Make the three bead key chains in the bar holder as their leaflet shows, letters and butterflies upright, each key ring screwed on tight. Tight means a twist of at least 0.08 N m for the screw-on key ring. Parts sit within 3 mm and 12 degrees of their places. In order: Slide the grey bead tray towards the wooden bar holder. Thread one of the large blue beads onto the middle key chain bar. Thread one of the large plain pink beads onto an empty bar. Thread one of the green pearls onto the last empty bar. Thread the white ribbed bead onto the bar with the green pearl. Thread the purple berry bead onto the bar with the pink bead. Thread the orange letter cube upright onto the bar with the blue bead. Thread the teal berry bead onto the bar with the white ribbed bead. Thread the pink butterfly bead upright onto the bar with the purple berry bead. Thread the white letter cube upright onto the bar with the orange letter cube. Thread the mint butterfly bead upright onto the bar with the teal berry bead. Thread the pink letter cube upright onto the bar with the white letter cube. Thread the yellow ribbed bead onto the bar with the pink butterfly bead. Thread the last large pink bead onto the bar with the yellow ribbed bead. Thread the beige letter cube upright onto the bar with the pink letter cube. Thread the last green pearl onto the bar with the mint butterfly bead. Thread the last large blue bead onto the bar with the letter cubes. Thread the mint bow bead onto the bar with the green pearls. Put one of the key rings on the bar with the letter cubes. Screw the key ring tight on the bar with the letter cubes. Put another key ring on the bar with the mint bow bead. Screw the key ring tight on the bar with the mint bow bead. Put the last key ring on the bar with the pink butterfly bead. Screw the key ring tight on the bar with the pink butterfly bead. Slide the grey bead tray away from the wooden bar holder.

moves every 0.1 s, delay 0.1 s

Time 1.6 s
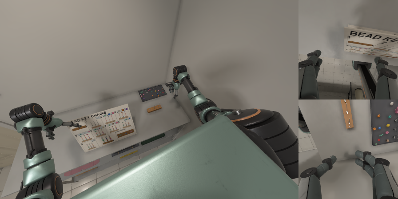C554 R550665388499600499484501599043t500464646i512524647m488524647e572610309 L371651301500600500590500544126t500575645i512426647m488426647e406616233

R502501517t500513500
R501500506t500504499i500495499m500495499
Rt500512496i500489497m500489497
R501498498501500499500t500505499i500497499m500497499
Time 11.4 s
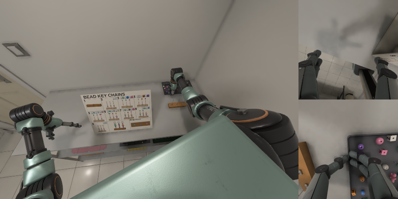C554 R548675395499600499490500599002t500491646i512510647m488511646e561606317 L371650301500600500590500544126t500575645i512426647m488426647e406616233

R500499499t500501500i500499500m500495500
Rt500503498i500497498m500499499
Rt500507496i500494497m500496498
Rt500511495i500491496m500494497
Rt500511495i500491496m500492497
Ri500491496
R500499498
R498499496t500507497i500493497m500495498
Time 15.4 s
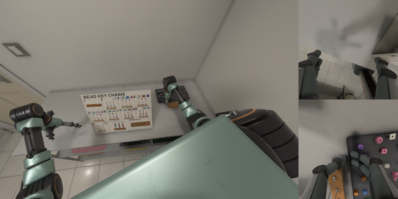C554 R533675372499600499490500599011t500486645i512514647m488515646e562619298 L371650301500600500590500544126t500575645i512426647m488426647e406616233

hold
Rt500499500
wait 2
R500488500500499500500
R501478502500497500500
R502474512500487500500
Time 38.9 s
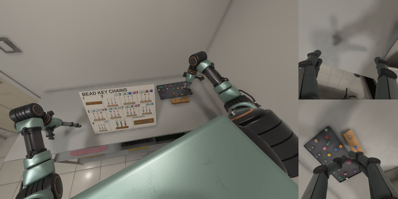C554 R568635375500600501467501406006t500488645i512508646m488514647e601593306 L371650301500600500590500544126t500575645i512426647m488426647e406616233

R520500483499502500500
R510507490499501501500
R504508495
hold
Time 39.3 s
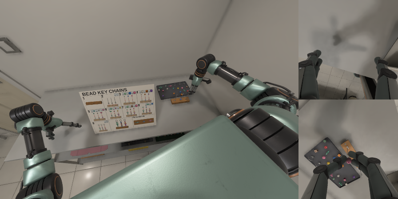C554 R575637370500600500464500407006t500488645i512508646m488514647e615575301 L371650301500600500590500544126t500575645i512426647m488426647e406616234

hold
hold
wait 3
R499499498
hold
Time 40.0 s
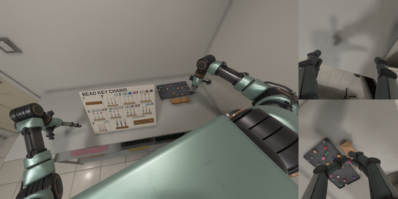C554 R576637369500600500464500407006t500488645i512508646m488514647e616575300 L371650301500600500590500544126t500575645i512426647m488426647e406616234

hold
R501499499
R503501500
R504503501
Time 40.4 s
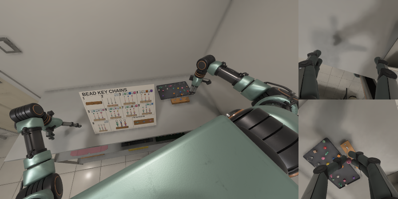C554 R576638369500600500464500407006t500488645i512508646m488514647e616575300 L371650301500600500590500544126t500575645i512426647m488426647e406616234

R503504500
R501504499
hold
hold
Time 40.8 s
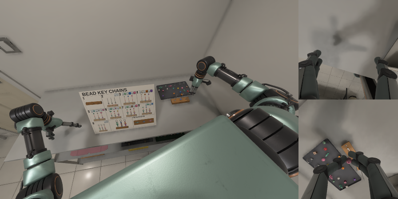C554 R577640370499600500464499407006t500488645i512508646m488514647e615577300 L371650301500600500590500544126t500575645i512426647m488426647e406616234

hold
R500510498
R500522498
R500531498
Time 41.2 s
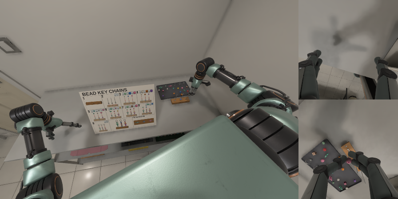C554 R577643370500600500464500407006t500488645i512508646m488514647e615579300 L371650301500600500590500544126t500575645i512426647m488426647e406616234

R500534498
R500530498
R500520499501500499500
R500510499
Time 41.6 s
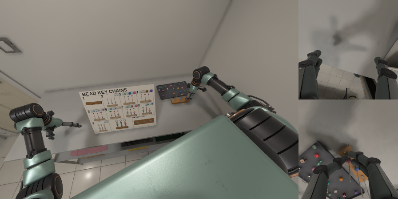C554 R577657370500600499464499407006t500488645i512508646m488514647e609591297 L371650301500600500590500544126t500575645i512426647m488426647e406616233

hold
hold
hold
Rt500501500m500498500
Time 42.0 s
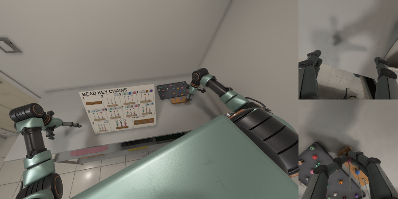C554 R577658370500600500464500407006t500488645i512508646m488514647e608593296 L371650301500600500590500544126t500575645i512426647m488426647e406616234

Rt500499500m500499500
Rt500498500i500502500m500502500
Rt500497500i500503500m500503500
Rt500497500i500505500m500504500
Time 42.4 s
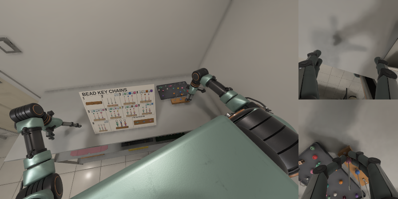C554 R577658370500600500464500407008t500486646i512508646m488515647e608593296 L371650301500600500590500544126t500575645i512426647m488426647e406616234

Rt500497500i500506500m500502500
Rm500499500
Ri500504501
hold
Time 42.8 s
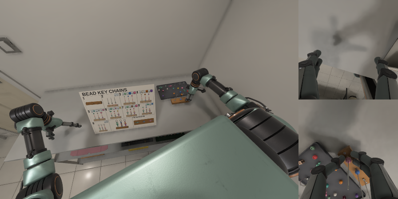C554 R577658370500600500464500407015t500483646i512515646m488517647e608593296 L371650301500600500590500544126t500575645i512426647m488426647e406616234

hold
R500484499t500503499i500499500m500497499
R500467499t500506498i500496499m500495498
R500453498t500502499i500498499m500498499
R499450499t500499500i500499500
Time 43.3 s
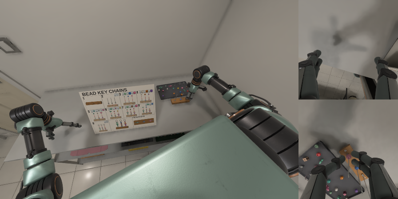C554 R577652370500600501464501407012t500485645i512515647m488514646e611588297 L371650301500600500590500544126t500575645i512426647m488426647e406616233

R493462506500502500500t500498501m500501501
R485480515500504500500
R477496523500507500500
R470505528500511500500
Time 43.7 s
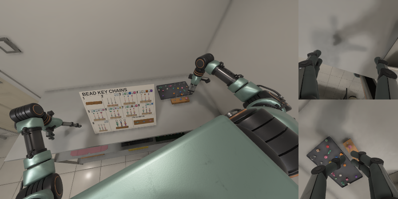C554 R574636374500600501462501408012t500485645i512514646m488514647e610584303 L371650301500600500590500544126t500575645i512426647m488426647e406616234

R465509532500514500500
R462513535500516500500
R459517538500518500500
R458520539500519499500
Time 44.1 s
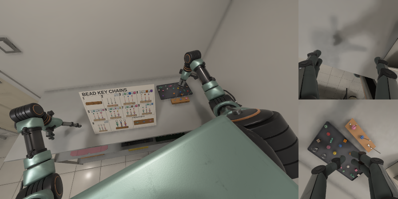C554 R560640387499600500444499417012t500485645i512514646m488514647e583601313 L371650301500600500590500544126t500575645i512426647m488426647e406616233

R461522537501517499500
R467524531501513499500
R474524525501510499500
R483523516502506499500
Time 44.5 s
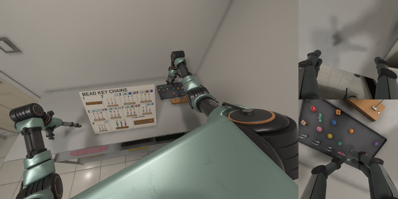C554 R544649403500600499426499433012t500485645i512514646m488514647e558597325 L371651301500600500590500544126t500575645i512426647m488426647e406616233

R492521508
R497514502501501500500
hold
hold
